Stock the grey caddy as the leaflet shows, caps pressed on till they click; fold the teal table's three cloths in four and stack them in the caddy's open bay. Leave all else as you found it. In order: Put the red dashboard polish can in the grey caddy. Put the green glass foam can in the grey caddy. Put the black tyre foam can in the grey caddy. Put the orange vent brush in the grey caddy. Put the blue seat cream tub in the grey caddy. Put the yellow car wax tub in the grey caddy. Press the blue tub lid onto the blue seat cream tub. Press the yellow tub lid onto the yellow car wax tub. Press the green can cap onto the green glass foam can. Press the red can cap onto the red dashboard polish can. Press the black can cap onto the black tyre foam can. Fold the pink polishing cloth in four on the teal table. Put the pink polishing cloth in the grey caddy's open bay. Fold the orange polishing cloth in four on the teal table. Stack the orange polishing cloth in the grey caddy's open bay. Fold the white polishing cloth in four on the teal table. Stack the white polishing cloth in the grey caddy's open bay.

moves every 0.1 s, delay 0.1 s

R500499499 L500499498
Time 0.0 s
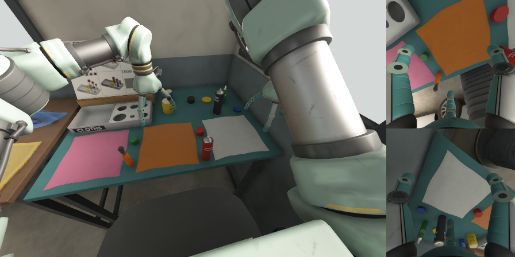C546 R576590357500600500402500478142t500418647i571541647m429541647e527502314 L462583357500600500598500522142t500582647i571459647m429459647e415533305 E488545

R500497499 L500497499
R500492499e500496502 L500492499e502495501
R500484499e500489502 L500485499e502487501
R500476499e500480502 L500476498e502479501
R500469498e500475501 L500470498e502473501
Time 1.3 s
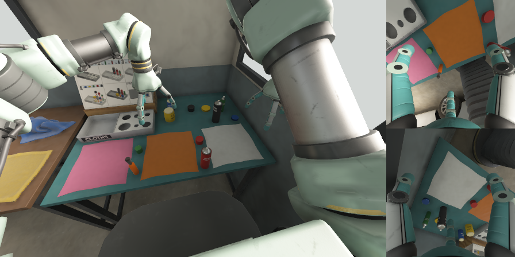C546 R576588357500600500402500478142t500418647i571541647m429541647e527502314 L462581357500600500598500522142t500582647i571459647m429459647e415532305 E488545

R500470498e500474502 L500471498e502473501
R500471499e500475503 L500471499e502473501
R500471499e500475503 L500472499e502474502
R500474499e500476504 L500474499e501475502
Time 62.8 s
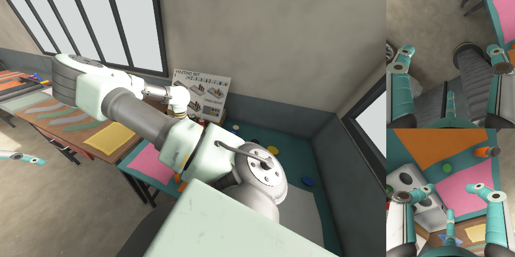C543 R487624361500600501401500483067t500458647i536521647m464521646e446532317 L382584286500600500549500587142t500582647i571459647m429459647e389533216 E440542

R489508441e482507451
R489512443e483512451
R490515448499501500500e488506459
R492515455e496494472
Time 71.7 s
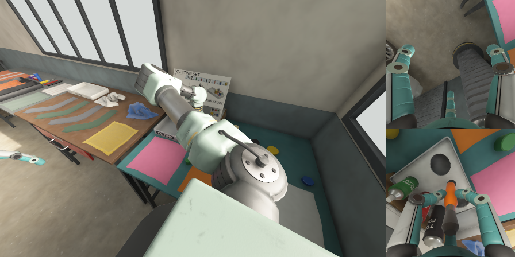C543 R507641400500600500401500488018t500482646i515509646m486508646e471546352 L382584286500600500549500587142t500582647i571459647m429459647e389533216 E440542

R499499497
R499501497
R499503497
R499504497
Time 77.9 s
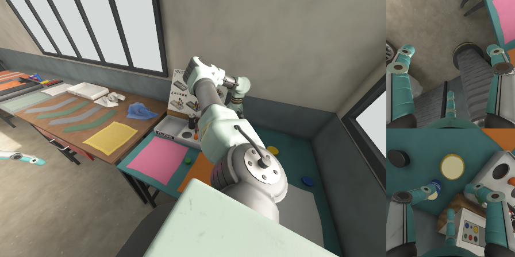C543 R559632405500600499408501538066t500459646i535520647m464521646e507545368 L382584286500600500550500587142t500582647i571459647m429459647e388534216 E440542

R538514528501514500500
R527517519501510500500
R515518509
R506517503
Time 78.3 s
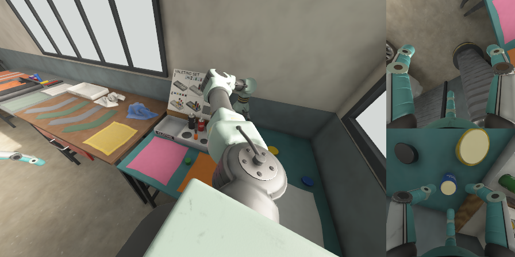C543 R572637416500600499415501553066t500459646i535520647m464521646e523556371 L382584286500600500549500587142t500582647i571459647m429459647e388534216 E440542

R502511500
hold
hold
hold
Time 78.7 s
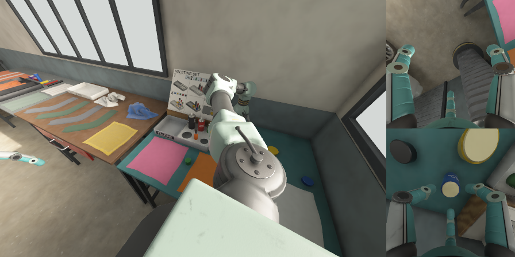C543 R574642417500600500416500554066t500459646i535520647m464521646e526559371 L382584286500600500549500587142t500582647i571459647m429459647e388534216 E440542

hold
R500504498
R500510499
R500518499
R501524499
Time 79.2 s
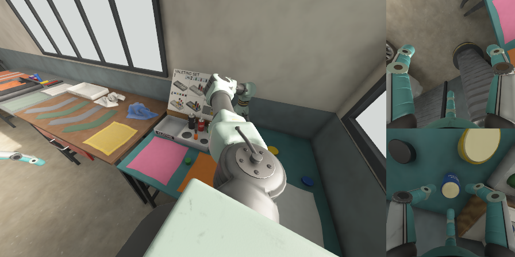C543 R574642417500600500416500554066t500459646i535520647m464521646e526560371 L382584286500600500549500587142t500582647i571459647m429459647e388534216 E440542

R501525498
R501523498
R501517498
R501512498
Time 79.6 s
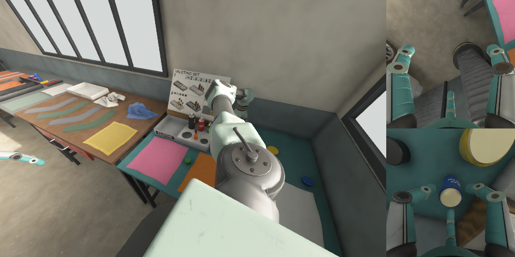C543 R574651417500600500416500554066t500459646i535520647m464521646e528566371 L382584286500600500549500587142t500582647i571459647m429459647e388534216 E440542

R500506498
hold
hold
hold
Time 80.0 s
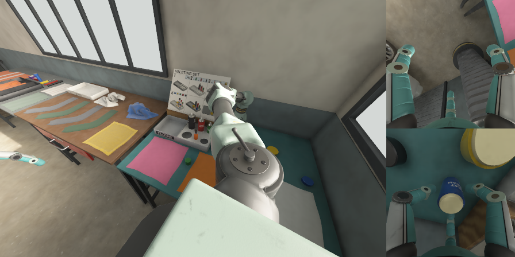C543 R574655417500600500416500554066t500459646i535520647m464521646e529568370 L382584286500600500549500587142t500582647i571459647m429459647e388534216 E440542

Rt500504500i496498499m503498500
Ri495497499m504498500
Rt500505500i495498500m504498500
Rt500504500i496498500m504498500
Rt500504500i496498500m504498500
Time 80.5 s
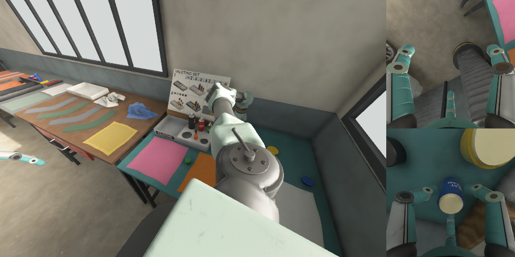C543 R574655417500600500416500554058t500463646i531518646m467519646e529568370 L382584286500600500549500587142t500582647i571459647m429459647e388534216 E440542

Rt500504500i496498500m504498500
Rt500504500i496498500m504498500
Rt500504500i499499500m504498500
Rt500499500i501500500m504498500
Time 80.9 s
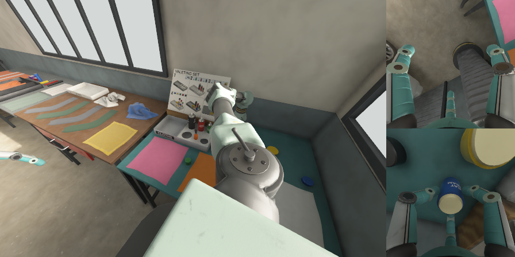C543 R574655417500600500416500554049t500468646i528517647m472517646e529568370 L382584286500600500549500587142t500582647i571459647m429459647e388534216 E440542

Rt500501500i499499500m500499500
Rt500507498i491494497m507495497
Rt500513496i484490494m513492495
Rt500516494i480488491m518489492
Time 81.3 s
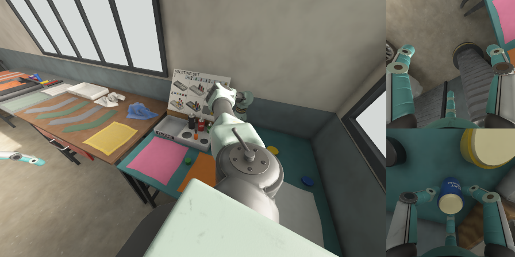C543 R574655417500600500416500554045t500469646i527516646m474515646e529568370 L382584286500600500549500587142t500582647i571459647m429459647e388534216 E440542

Rm518490492
hold
Ri482489492
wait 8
R501488499
R501477499e498484501
R500461498e493474502
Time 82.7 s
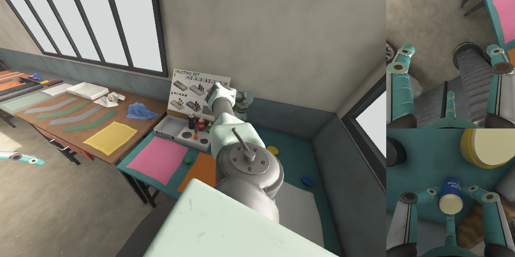C543 R574654417500600500416500554043t500470646i526515646m475514646e529568370 L382584286500600500549500587142t500582647i571459647m429459647e388534216 E440542

R499450497
R498444496
R495444493
R487453483500497500500
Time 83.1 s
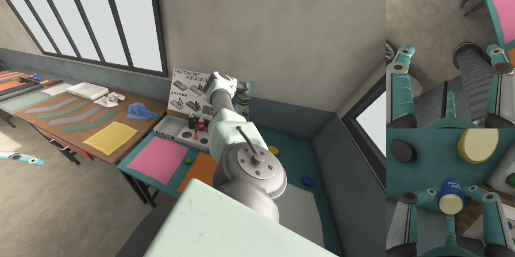C543 R574639417500600500416500554043t500470646i526515646m475514646e526558371 L382584286500600500549500587142t500582647i571459647m429459647e388533216 E440542

R478465472500493500500
R470479462500490500500
R465489457500489500500
R463495455499488500500
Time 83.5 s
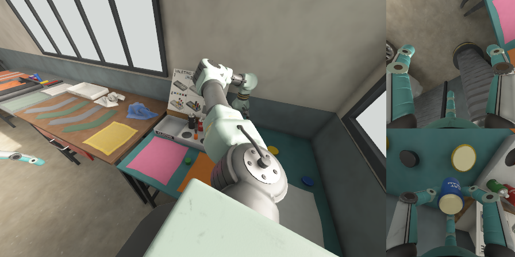C543 R568629410500600501413500550043t500470646i526515646m475514646e515547370 L382584286500600500549500587142t500582647i571459647m429459647e388533216 E440542

R463498455499488500500e456477486
R461499458499488500500
R458500463499488500500
R453502474500490500500
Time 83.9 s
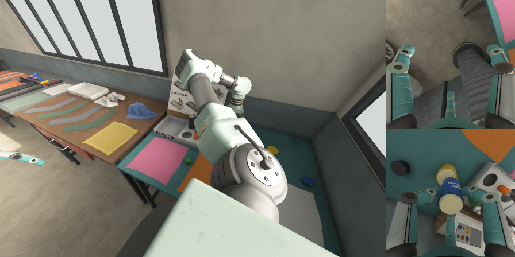C543 R555628395500600500407500536043t500470646i526515646m475514646e501539366 L382584286500600500549500587142t500582647i571459647m429459647e389534216 E440542

R449503485500491500500
R446505496500493500500
R445506503499493500500
R445507507499493500500e461509481
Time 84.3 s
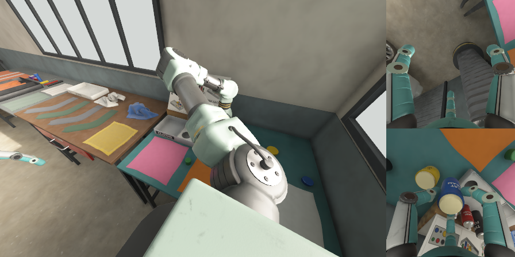C543 R540629390500600501404500527043t500470646i526515646m475514646e487537360 L382584286500600500549500587142t500582647i571459647m429459647e389534216 E440542

R447509507500493501500e465512482
R459516505500495501500i482488492m518491493e475515488
R473523503e483523494
R487524501e493522500
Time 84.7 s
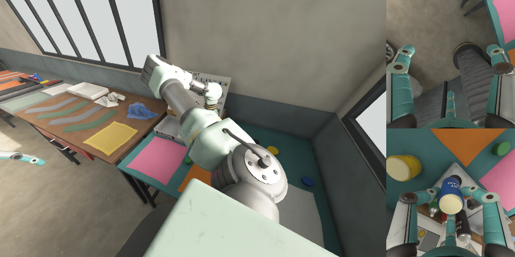C543 R522634393500600500402500520043t500470646i526515646m475515646e476540354 L382584286500600500549500587142t500582647i571459647m429459647e389534216 E440542

R495520500e496519501
R499512499e498513501
Re498508500
hold
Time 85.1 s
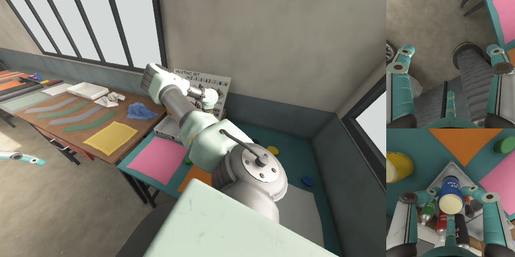C543 R520641393500600500402500519043t500470646i526515646m475515646e474546354 L382584286500600500549500587142t500582647i571459647m429459647e389534216 E440542

hold
hold
hold
R500500499
R500501500
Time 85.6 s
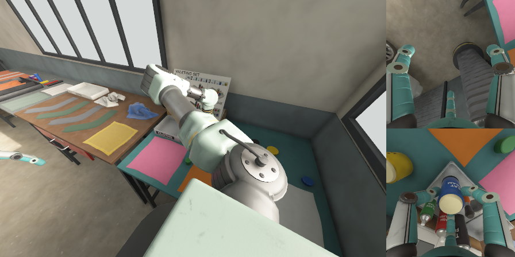C543 R520641393500600500402500519043t500470646i526515646m475515646e474547354 L382584286500600500549500587142t500582647i571459647m429459647e389534216 E440542

R500503500
R500504499
R500504499
R500504499
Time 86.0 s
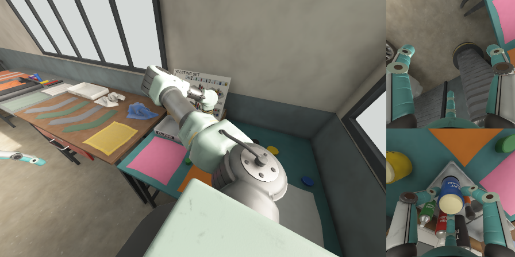C543 R520642394500600500402500519043t500470646i526515646m475515646e474548354 L382584286500600500549500587142t500582647i571459647m429459647e389534216 E440542

R501504499
R501504498
hold
hold
